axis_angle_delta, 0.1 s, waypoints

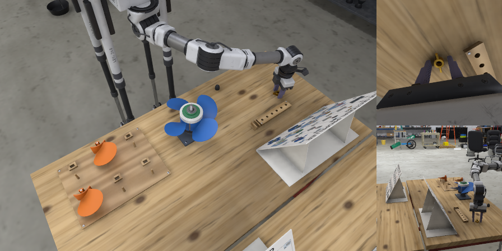R 719 417 15, 0 1 -100, 93 -38 0, 40. Base. Camera 1177 -411 952, -48 32 -82, 57 82 -1

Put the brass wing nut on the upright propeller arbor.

position: 0.0 0.0 0.0; rotation: -0.49 -0.21 -0.85 0.9; gripper: 0.0
base: 0.0 0.0 0.0
